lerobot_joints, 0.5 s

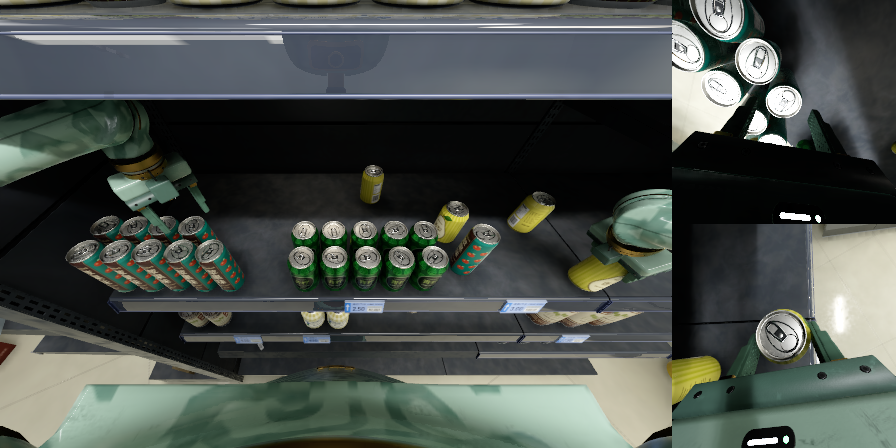R joints 49 89 -69 106 77 -95 -44, 341 -613 91, 10 -56 -82, -99 -17 0, 65. L joints 84 64 -80 111 128 -116 131, 402 318 176, 0 0 -100, 71 -71 0, 71. Torso joints 692. Base. Head 0 50. Camera 89 0 525, 64 0 -77, 0 -100 0
{"right_j1.pos": 49.1, "right_j2.pos": 88.7, "right_j3.pos": -69.1, "right_j4.pos": 106.1, "right_j5.pos": 76.6, "right_j6.pos": -94.7, "right_j7.pos": -43.7, "right_grip.pos": 59, "left_j1.pos": 83.9, "left_j2.pos": 63.7, "left_j3.pos": -80.4, "left_j4.pos": 111.0, "left_j5.pos": 127.7, "left_j6.pos": -116.1, "left_j7.pos": 130.8, "left_grip.pos": 65, "t1.pos": 691.6, "forward.pos": 0.0, "left.pos": 0.0, "turn_left.pos": 0.0, "pan.pos": 0.0, "tilt.pos": 50.0}

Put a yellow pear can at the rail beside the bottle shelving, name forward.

{"right_j1.pos": 48.6, "right_j2.pos": 88.5, "right_j3.pos": -69.4, "right_j4.pos": 105.7, "right_j5.pos": 75.8, "right_j6.pos": -93.8, "right_j7.pos": -43.7, "right_grip.pos": 70, "left_j1.pos": 83.9, "left_j2.pos": 63.7, "left_j3.pos": -80.4, "left_j4.pos": 111.0, "left_j5.pos": 127.7, "left_j6.pos": -116.1, "left_j7.pos": 130.8, "left_grip.pos": 65, "t1.pos": 691.6, "forward.pos": 0.0, "left.pos": -0.2, "turn_left.pos": 0.0, "pan.pos": -0.1, "tilt.pos": 50.0}
